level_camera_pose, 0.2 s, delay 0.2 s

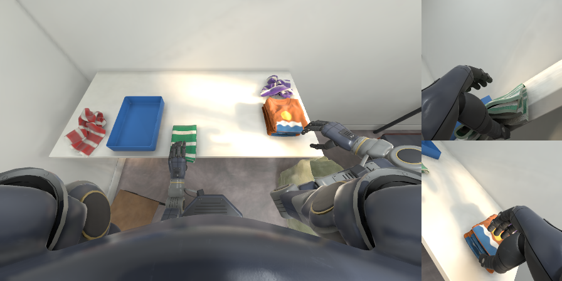R 391 488 268, -19 93 32, -46 -37 80, 44, tips 15 17 124, 21 76 126, 4 77 126, -13 77 122, -27 79 109. L -130 634 273, 0 48 88, 0 88 -48, 90, tips 15 6 124, 21 -99 125, 4 -99 125, -13 -100 121, -28 -98 106. Base. Head 0 62. Camera 666, 0 88 47, 100 0 0
R598622317481593532454463580044t500500500i500500500m500500500r500500500l500500500 L467658318500548588500588452090t500500500i500500500m500500500r500500500l500500500 B500500500 E500500

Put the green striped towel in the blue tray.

R598622317481593532454463580045i500499500m500500499l500499500 L468655319500556583500583444090t500499500m500501500l500499499
